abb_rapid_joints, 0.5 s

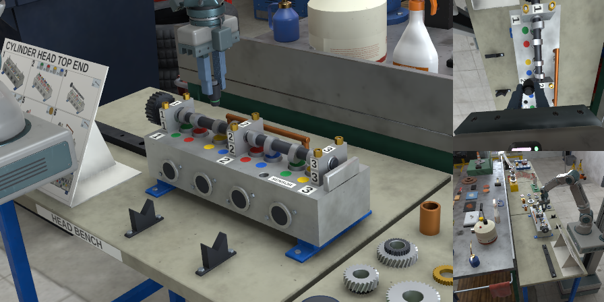R joints 26 22 -24 113 12 47 32, 368 -324 256, 0 1 -100, 100 0 0, 23. Torso joints 602. Base. Camera -470 -1262 712, 61 67 -43, 71 -70 -9
MoveAbsJ [26.3,22.4,-24.4,113.0,12.4,47.4,32.1], vmax, fine, tool0;
g_MoveTo 23.2;
Set_torso [601.6];
Set_base [0.0,0.0,0.0];

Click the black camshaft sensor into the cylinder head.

MoveAbsJ [39.9,36.3,-22.4,99.5,17.7,48.1,19.3], vmax, fine, tool0;
g_MoveTo 0.0;
